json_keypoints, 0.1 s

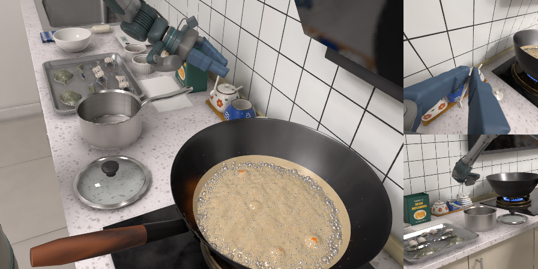R 652 -405 1067, 14 -90 -41, -96 -3 -27, 5. Camera -142 -592 1470, 76 23 -61, 32 -94 6
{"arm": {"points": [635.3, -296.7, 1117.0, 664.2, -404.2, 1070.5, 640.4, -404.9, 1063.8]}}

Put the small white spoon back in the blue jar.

{"arm": {"points": [654.0, -350.5, 1118.1, 679.3, -455.2, 1064.3, 660.5, -454.4, 1057.6]}}
